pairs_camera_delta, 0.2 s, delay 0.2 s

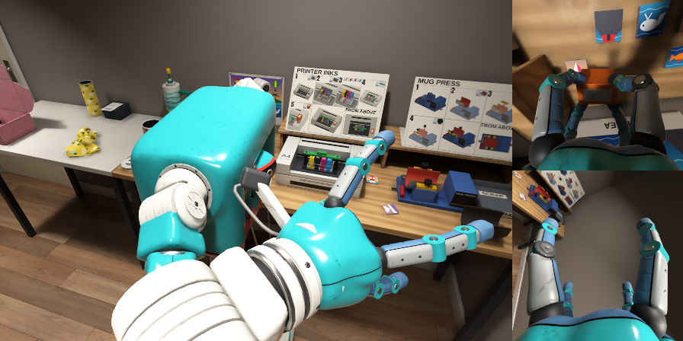R 130 42 296, 80 -27 53, 57 7 -82, 126, tips 0 -73 123, 72 0 123, 0 72 123, -72 0 123. L 23 -224 1570, 1 78 63, -94 22 -26, 46, tips 0 29 122, 30 0 122, 0 -30 122, -31 0 122. Base. Camera 1665, -1 -81 -58

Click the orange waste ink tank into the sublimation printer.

R: position x=+0 y=+0 z=+0 rotation rx=+0.0 ry=+0.0 rz=-0.1 thumb thumb_x=+0 thumb_y=+0 thumb_z=+0 index index_x=+0 index_y=+0 index_z=+0 | L: position x=-3 y=-6 z=-98 rotation rx=+13.5 ry=+9.1 rz=+7.6 grip=-14 thumb thumb_x=+0 thumb_y=-35 thumb_z=-23 index index_x=-47 index_y=+0 index_z=-37 middle middle_x=+0 middle_y=+47 middle_z=-38 ring ring_x=+48 ring_y=+0 ring_z=-38 | base forward=+0 left=+0 turn_left=+0.0
